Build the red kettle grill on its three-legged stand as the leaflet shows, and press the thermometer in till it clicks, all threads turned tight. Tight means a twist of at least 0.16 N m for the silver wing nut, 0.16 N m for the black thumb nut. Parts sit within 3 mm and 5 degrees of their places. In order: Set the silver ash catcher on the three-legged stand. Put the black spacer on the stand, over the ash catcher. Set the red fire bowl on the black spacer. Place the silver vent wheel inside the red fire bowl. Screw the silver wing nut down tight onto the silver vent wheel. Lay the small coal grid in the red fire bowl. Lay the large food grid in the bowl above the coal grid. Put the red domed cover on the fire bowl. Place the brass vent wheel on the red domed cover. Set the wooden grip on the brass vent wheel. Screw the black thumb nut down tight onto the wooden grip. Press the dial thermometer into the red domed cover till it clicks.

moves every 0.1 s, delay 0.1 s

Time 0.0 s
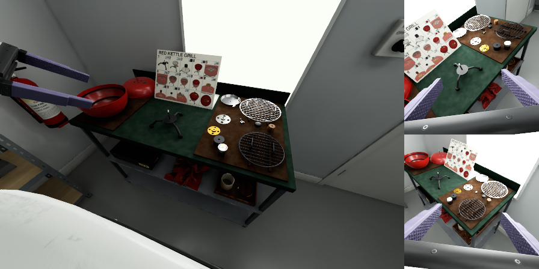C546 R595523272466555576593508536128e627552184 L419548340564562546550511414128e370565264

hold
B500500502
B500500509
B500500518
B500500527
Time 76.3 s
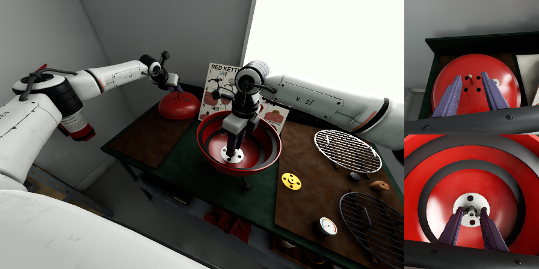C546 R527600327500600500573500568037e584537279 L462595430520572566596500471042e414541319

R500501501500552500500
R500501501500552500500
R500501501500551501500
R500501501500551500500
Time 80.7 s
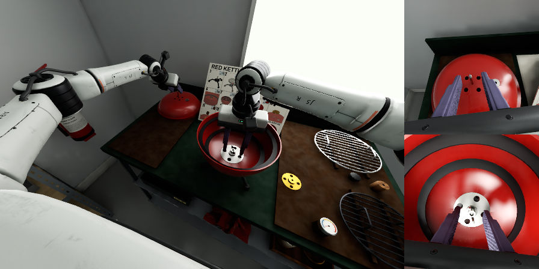C546 R527600327500600500400500507049e584537279 L462595430520572566596500471042e414541319

R500501499500481500500
R500500500
hold
R500500500500501500460
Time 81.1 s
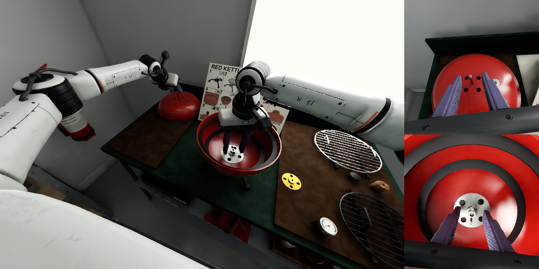C546 R527600327500600500400500490049e584537278 L462595430520572566596500471042e414541319

R500500500500501500460
R500500500500500500460
hold
hold
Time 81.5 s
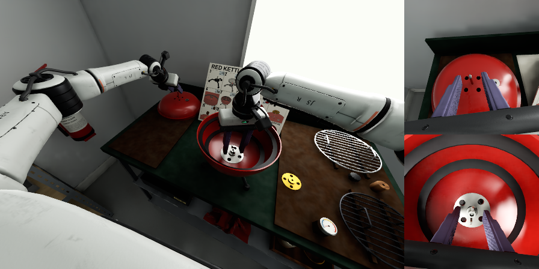C546 R527600327500600500400500491028e584537278 L462595430520572566596500471042e414541319

R500500500500500500473
hold
hold
R500500500500512500500
R500500500500533500500
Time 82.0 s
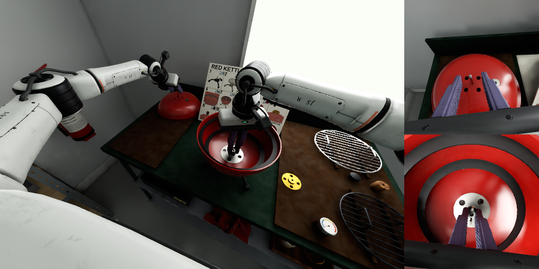C546 R527600327500600500400500493015e584537278 L462595430520572566596500471042e414541319

R500500500500546500500
R500500500500550500500
R500500500500551500500
R500500500500552500500
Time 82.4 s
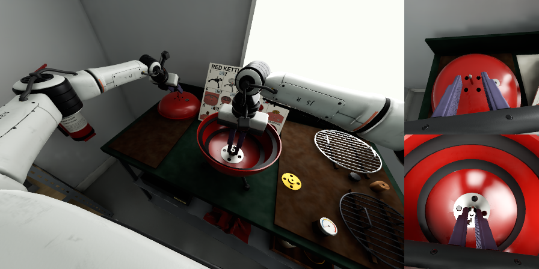C546 R527600327500600500419500559015e584537279 L462595430520572566596500471042e414541319

R500500500500552500500
R500500500500551500500
R500500500500551501500
R500500501500551501500
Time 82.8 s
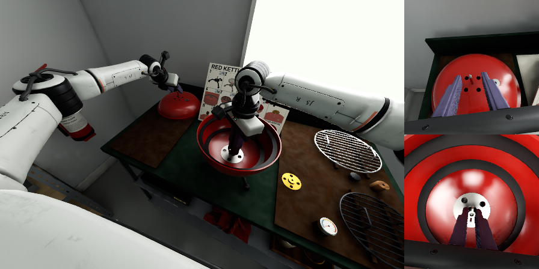C546 R527600327501600500475500597015e584537279 L462595430520572566596500471042e414541319

R500500501500551500500
R500500501500552500500
R500500501500552500500
R500500501500551500500
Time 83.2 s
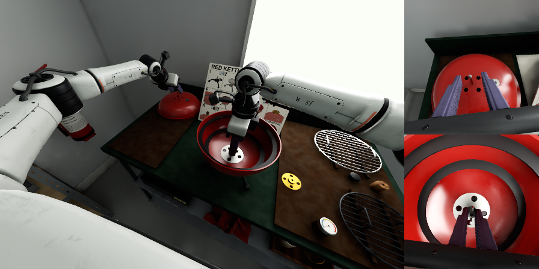C546 R527600327500600500551500586015e584537279 L462595430520572566596500471042e414541319

R500500501500551500500
R500500501500551500500
R500500501500551500500
R500500501501552500500
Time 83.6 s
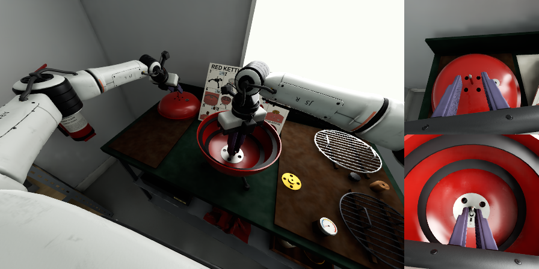C546 R527600327500600500599500516015e584537279 L462595430520572566596500471042e414541319

R500500501501552500500
R500500501500551501500
R500500501500551500500
R500500501500551500500
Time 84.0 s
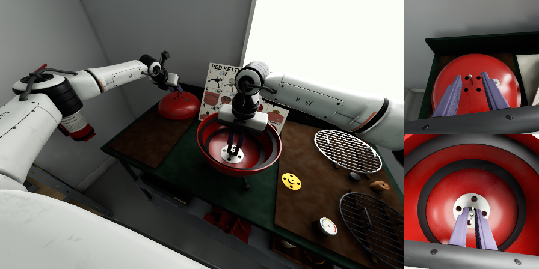C546 R527600327500600500586500450015e584537279 L462595430520572566596500471042e414541319

R500500501501551500500
R501500501500552500500
R501500501500540500500
R501500501501519500500
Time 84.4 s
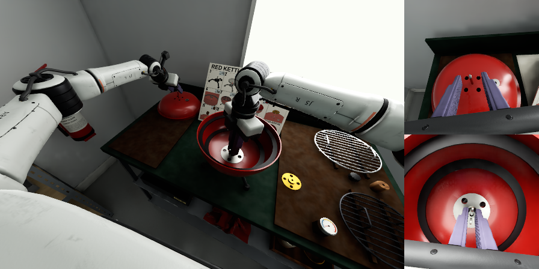C546 R527600327500600500525500403015e584537279 L462595430520572566596500471042e414541319

hold
hold
R501500501500500500533
hold
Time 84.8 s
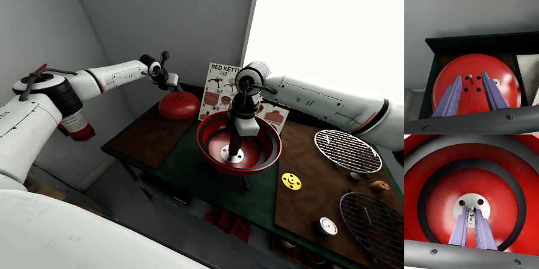C546 R527600327500600500509500400015e584537279 L462595430520572566596500471042e414541319

hold
hold
hold
hold
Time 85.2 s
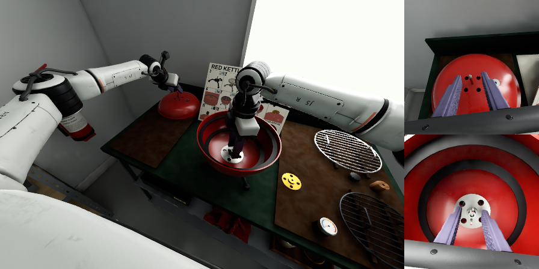C546 R527600327500600500508500400048e584537278 L462595430520572566596500471042e414541319

R499500499500496500500
R500500500500477500500
R500500500500457500500
R500500500500449500500
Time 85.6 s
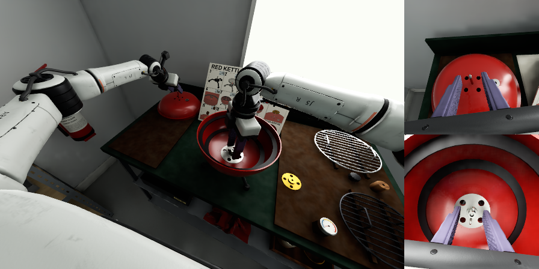C546 R527600327500600500532500405048e584537279 L462595430520572566596500471042e414541319

R500500500500447500500
R500500500501447500500
R500500500501447500500
R500500500500447500500
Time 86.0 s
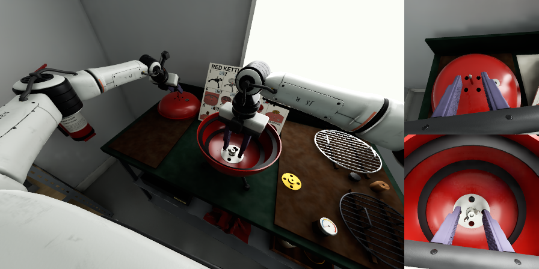C546 R527600327500600500591500458048e584537278 L462595430520572566596500471042e414541319

R500500500500447499500
R500500500500447500500
R500500500500447500500
R500500500500448500500
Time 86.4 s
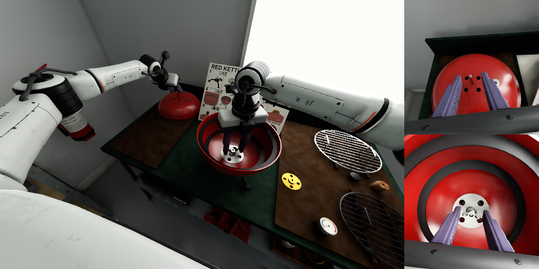C546 R527600327500600500593500537048e584537279 L462595430520572566596500471042e414541319

R500500500500447500500
R500500500500447500500
R500500500500447500500
R500500500500447500500
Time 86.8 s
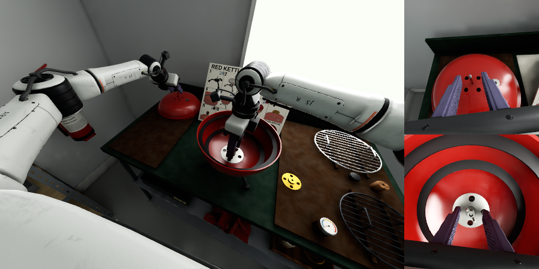C546 R527600327500600500537500593048e584537279 L462595430520572566596500471042e414541319

R500500500500447500500
R500500500500447500500
R500500500500447500500
R500500500500448500500
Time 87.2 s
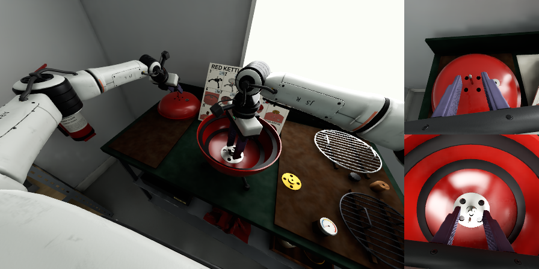C546 R527600327500600500458500591048e584537279 L462595430520572566596500471042e414541319

R500500500500448500500
R500500500500447500500
R500500500500447500500
R500500500500447499500
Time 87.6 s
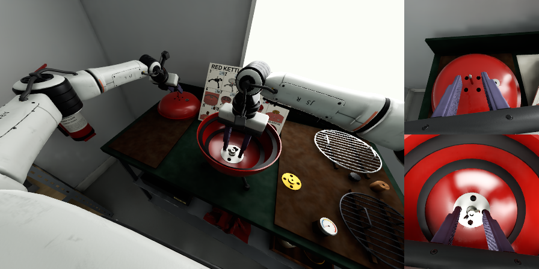C546 R527600327500600500405500532048e584537278 L462595430520572566596500471042e414541319

R500500500500451499500
R499500500500470500500
R500500500500490500500
R500500500500498500500
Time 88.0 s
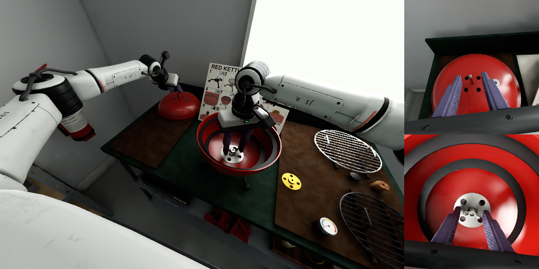C546 R527600327500600500403500476048e584537279 L462595430520572566596500471042e414541319

R500500500500500500493
hold
hold
R500500500500500500493
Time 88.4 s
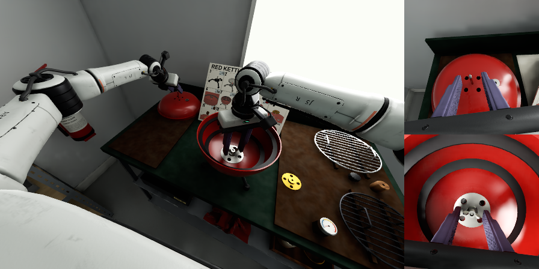C546 R527600327500600500403500475042e584537279 L462595430520572566596500471042e414541319

hold
R500500500500500500493
hold
R500500500500500500493
R500500500500503500500
R500500500500521500500
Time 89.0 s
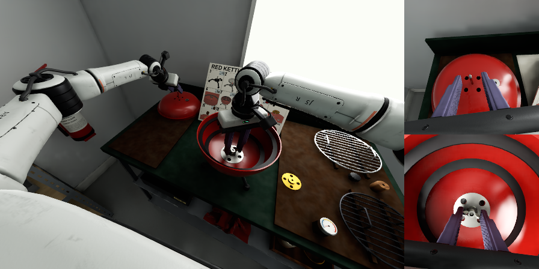C546 R527600327500600500403500476037e584537279 L462595430520572566596500471042e414541319

R500500500500541500500
R500500500500549500500
R500500500500551500500
R500500500500551500500
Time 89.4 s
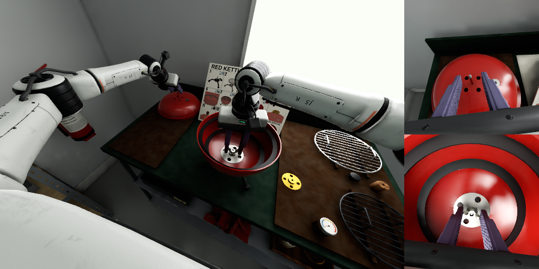C546 R527600327500600500404500526037e584537279 L462595430520572566596500471042e414541319

R500500500500550500500
R500500500500550500500
R500500500500551500500
R499500500500551500500
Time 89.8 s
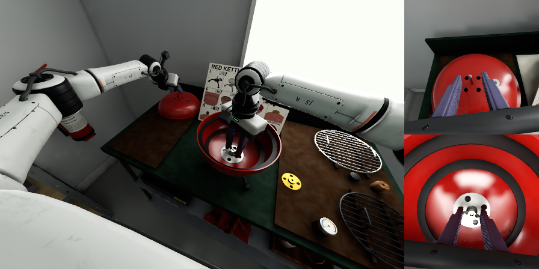C546 R527600327500600500458500591037e584537279 L462595430520572566596500471042e414541319

R499500500500551500500
R499500501500551500500
R499500501500550500500
R499500501501550500500
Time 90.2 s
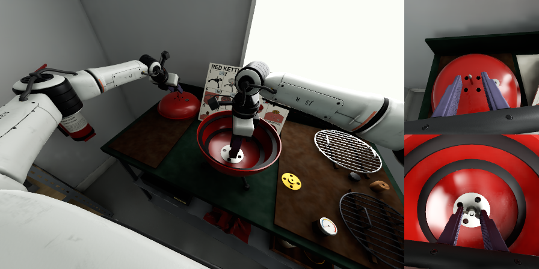C546 R527600327501600500525500597037e584537279 L462595430520572566596500471042e414541319

R499500501501551501500
R499500501501551501500
R500500501500551500500
R500500501500551500500
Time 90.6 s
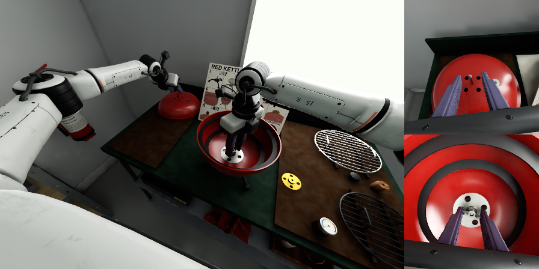C546 R527600326500600500585500552037e584537279 L462595430520572566596500471042e414541319

R500500502500551500500
R500500502501550500500
R500500502501550500500
R500500502500551500500
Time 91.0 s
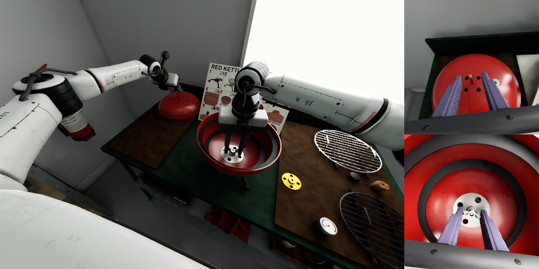C546 R527600326500600500597500477037e584537279 L462595430520572566596500471042e414541319

R501500502500551500500
R501500501501551500500
R501500501501549500500
R501500501500538500500
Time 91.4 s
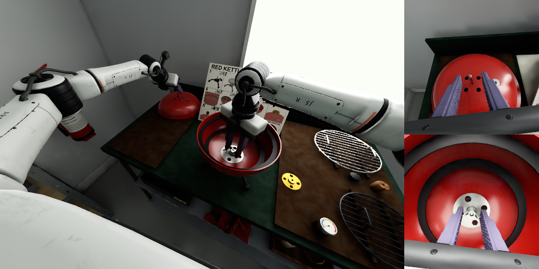C546 R527600326500600500554500416037e584537279 L462595430520572566596500471042e414541319

R501500501500526500500
R501500501500517500500
R500500501500511500500
hold
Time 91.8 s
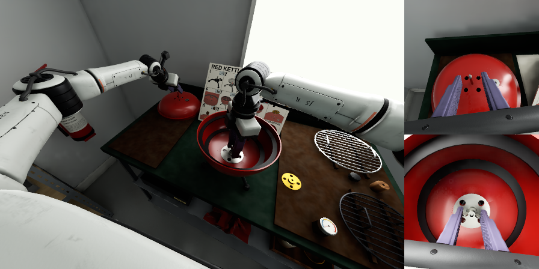C546 R527600327500600500514500401037e584537279 L462595430520572566596500471042e414541319

hold
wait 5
R499500501500501500515
hold
hold
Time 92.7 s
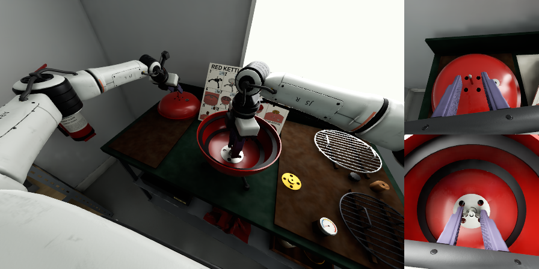C546 R527600327500600500510500401037e584537279 L462595430520572566596500471042e414541319

hold
hold
hold
R501494499
R501483499
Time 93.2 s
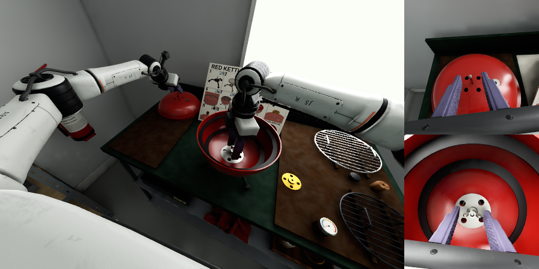C546 R527600327500600500509500400052e584537279 L462595430520572566596500471042e414541319

R503471499501497499500
R508461497503493496500
R517458493504491494500
R528460487504489494500e520471486
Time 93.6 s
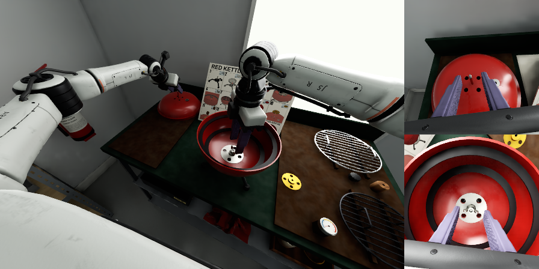C546 R529588326503600502514502401052e585530278 L462595430520572566596500471042e414541319

R539467482504488494500e530470478
R547476477504488494500
R550485475504488493500
R552493474504488493500
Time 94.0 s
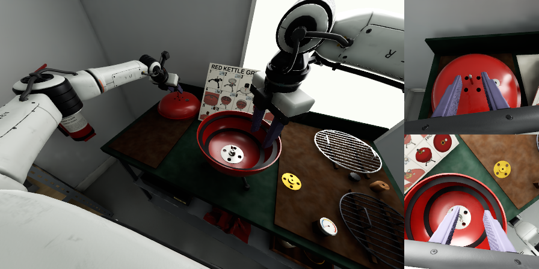C546 R547573317512599512534507406052e602519265 L462595430520572566596500471042e414541319

R553499473504488493511
R552504472504488493500
R551508473504488493522
R550512473503488493500
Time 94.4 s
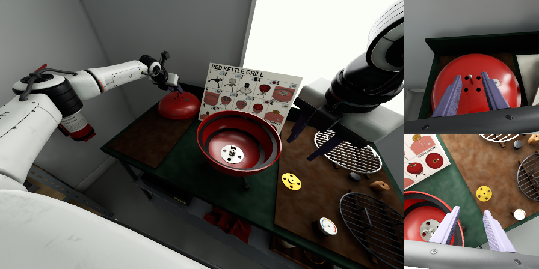C546 R571573305519596523552510415067e620522245 L462595430520572566596500471042e414541319

R550515473503489493511
R549517474504489493500
R548520473504488493511
R547521474504488493500
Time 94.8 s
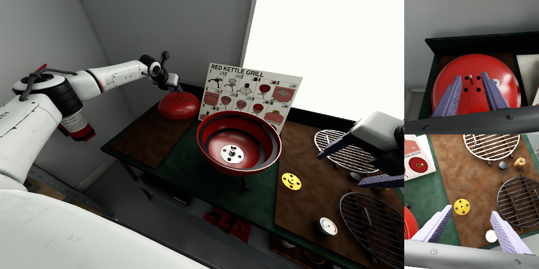C546 R590579295523592531566509425085e629529224 L462595430520572566596500471042e414541319

R546523474505488493511
R545526475505488493500
R544528476504488493510
R542530476504488493500e477505434
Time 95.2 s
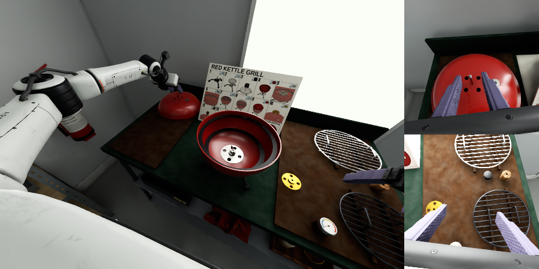C546 R611589284525587542579506440107e630537190 L462595430520572566596500471042e414541319

R537529480504489494507e476503447 Le501501500
R530528485504491495500e480500464
R522523491503493496503e488497479
R514518494502495497500e494498489
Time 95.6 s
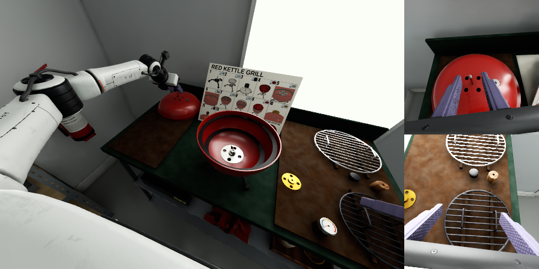C546 R627602275525582552589502454124e620538167 L462595430520572566596500471042e414541319

R507510497e497499494
R503504498e499501498
R501501500500500499500
hold
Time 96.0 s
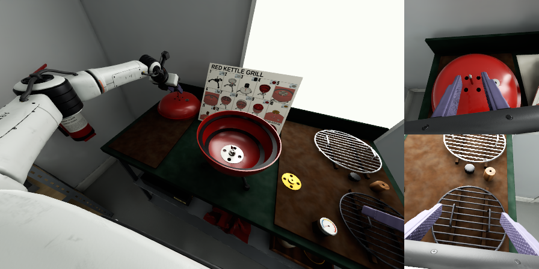C546 R631608273525580555591500458127e618537163 L462595430520572566596500471042e414541319

hold
R501506502500500500489
R502513504500500500482
R502516505
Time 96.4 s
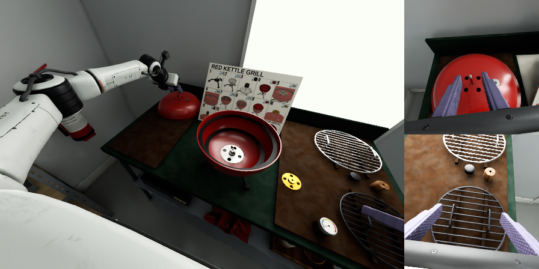C546 R631608274525580555591500459127e619537164 L462595430520572566596500471042e414541319

R502515505500500500484
R501512504
R501509503
R501505502
